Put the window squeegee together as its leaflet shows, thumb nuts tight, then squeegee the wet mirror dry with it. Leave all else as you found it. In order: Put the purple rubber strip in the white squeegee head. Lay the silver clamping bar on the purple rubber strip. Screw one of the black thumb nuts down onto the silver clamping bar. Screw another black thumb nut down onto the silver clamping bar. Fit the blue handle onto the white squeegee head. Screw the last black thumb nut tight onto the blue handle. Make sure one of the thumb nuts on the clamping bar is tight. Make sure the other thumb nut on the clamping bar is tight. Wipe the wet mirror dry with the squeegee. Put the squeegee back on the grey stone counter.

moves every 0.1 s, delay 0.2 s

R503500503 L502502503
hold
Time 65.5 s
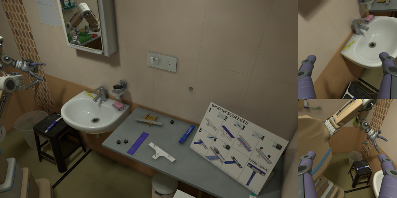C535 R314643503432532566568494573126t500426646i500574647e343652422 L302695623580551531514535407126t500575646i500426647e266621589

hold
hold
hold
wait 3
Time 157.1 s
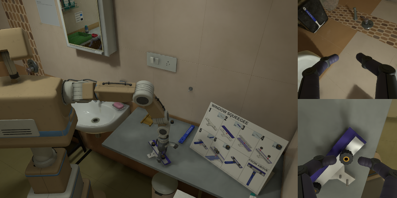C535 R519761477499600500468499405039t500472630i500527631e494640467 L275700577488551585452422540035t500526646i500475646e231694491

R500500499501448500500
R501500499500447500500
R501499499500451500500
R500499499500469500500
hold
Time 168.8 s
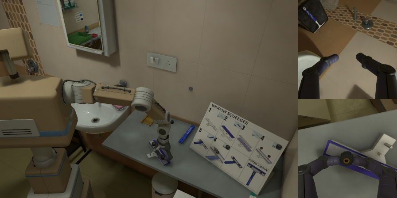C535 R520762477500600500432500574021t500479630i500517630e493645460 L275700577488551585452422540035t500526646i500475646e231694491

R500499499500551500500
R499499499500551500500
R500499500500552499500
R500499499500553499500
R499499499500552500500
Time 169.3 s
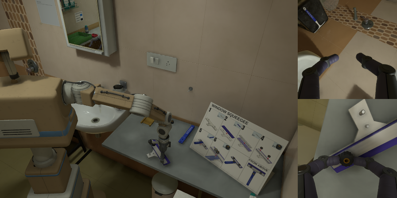C535 R520762477499600500524501597021t500479630i500517630e491650455 L275700577488551585452422540035t500526646i500474646e231694491

R499499499500553500500e494515491
R500499499500553499500
R500499499500552499500
R499499499500541500500
R499499499500520500500
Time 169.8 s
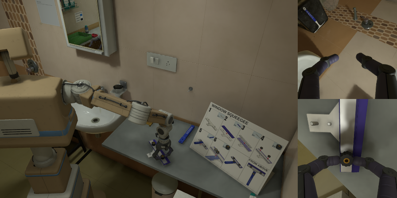C535 R520762477500600500595500532021t500479630i500517630e488657450 L275699578488551585452422540035t500526646i500475646e231693491

hold
hold
R500499499500497500500t500503499i500496498
R500498500500492500500t500501500i500498500
R500497500500475500500t500499500i500501500
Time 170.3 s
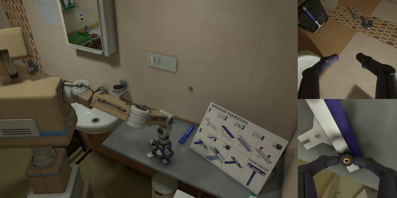C535 R520762477500600500600500495021t500479630i500517630e487660449 L275700578488551585452422540035t500526646i500475646e231693491

R500497500500457500500t500497500i500503500
R499497500501450500500t500495500i500505499
R499497501501449500500t500493500i500510500
R498498500500447500500t500496500i500508500
R498498500500449500500i500505500e505492508
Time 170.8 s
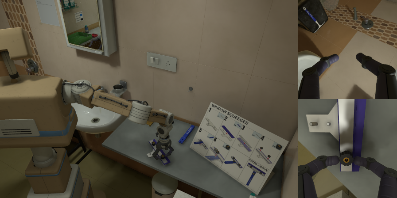C535 R520762477500600500587500549027t500476630i500520630e489655451 L275700578488551585452422540035t500526646i500475646e231693491

R499498501500449500500i500501500
R499498501501449500500
R498498500501448500500
R498499499500448500500
R498499499500448500500
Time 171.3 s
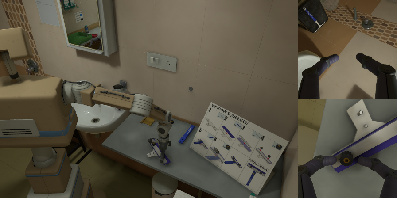C535 R520761478500600500506500600038t500472630i500527630e491649456 L275700578488551585452422540035t500526646i500475646e231694490

R498498500500448500500
R498498499500449500500e502495506
R498499498500449500500
R498498498501449500500
R498498499501448500500
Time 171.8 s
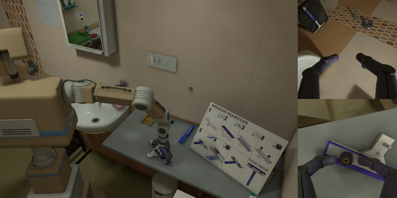C535 R519761478500600499419500559038t500472630i500527630e493644461 L275700578488551585452422540035t500526646i500475646e231694490

R499498499500448500500
R499499498500447500500
R499499498500449500500e501499505
R499498498500449500500
R499498498501447500500
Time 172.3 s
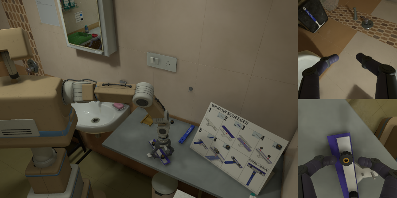C535 R519761478500600500406499465038t500472630i500527630e493642466 L275700578488551585452422540035t500526646i500475646e231694490

R499499497500448500500
R500498498500449500500
R500498499501448500500
R501499499501448500500
R501500498500449500500e500501503
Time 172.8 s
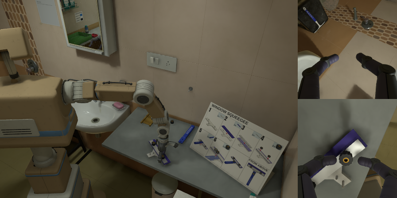C535 R519761477499600499477499403038t500472630i500527630e494641469 L275700578488551585452422540035t500526646i500475646e231693490

R500500498500448500500
R500499500501452500500
R500499500501471500500
R499499499500490500500
hold
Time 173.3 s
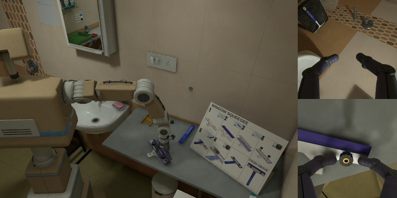C535 R520762477500600500567500426038t500472630i500527630e494641471 L275700577488551585452422540035t500526646i500475646e231694490

hold
Rt500506500i500495500
hold
Ri500495500
Rt500502500i500495500
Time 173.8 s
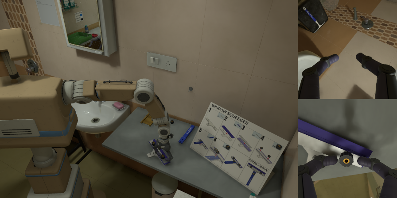C535 R520762477500600500574500432033t500475630i500525630e494641472 L275700578488551585452422540035t500526646i500475646e231694490

Ri500495500
Rt500499499i500497499
Rt500505496i500489494
Rt500512493i500481488
R499498499500504500500t500514493i500480488
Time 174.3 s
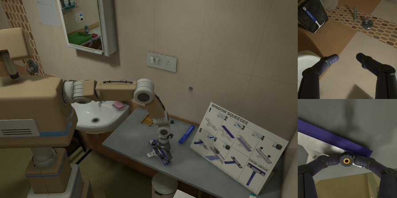C535 R520762477500600500574500432024t500478629i500518630e494641472 L275700578488551585452422540035t500526646i500474646e231694490

R499498499500523500500t500513495i500482491
R499499499500543499500t500512495i500483491
R498499499500551499500t500510495i500484492
R498499498500551500500t500508496i500487493e500502494
R499499499500552500500t500507497i500489495
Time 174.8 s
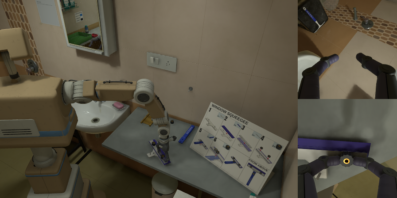C535 R520762477500600500538500408020t500480629i500516629e494641471 L275700578488551585452422540035t500526646i500475646e231694490

R499499499500552500500t500506498i500491496
R498499499500551500500t500505498i500492497
R498499499500551500500t500504498i500493497
R499499500500552499500t500504499i500494498e500503493
R499499500500551499500t500503499
